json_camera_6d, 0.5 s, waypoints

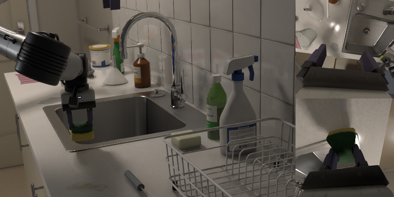R -198 73 1450, 6 96 27, -97 11 -20, 45. L -143 -365 1939, 6 96 27, 34 23 -91, 94. Base. Camera 1432, -6 -96 -27
{"right": {"position": [-0.198, 0.073, 1.450], "rotation": [0.221, 0.248, -0.943, -0.973, 0.115, -0.198], "gripper": 0.045}, "left": {"position": [-0.143, -0.365, 1.939], "rotation": [0.939, -0.140, 0.313, 0.339, 0.232, -0.912], "gripper": 0.094}, "base": [0.000, 0.000, 0.000]}

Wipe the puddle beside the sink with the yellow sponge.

{"right": {"position": [-0.218, 0.043, 1.566], "rotation": [0.264, 0.242, -0.934, -0.963, 0.124, -0.240], "gripper": 0.044}, "left": {"position": [-0.143, -0.365, 1.939], "rotation": [0.939, -0.141, 0.313, 0.339, 0.232, -0.912], "gripper": 0.094}, "base": [0.000, 0.000, 0.000]}
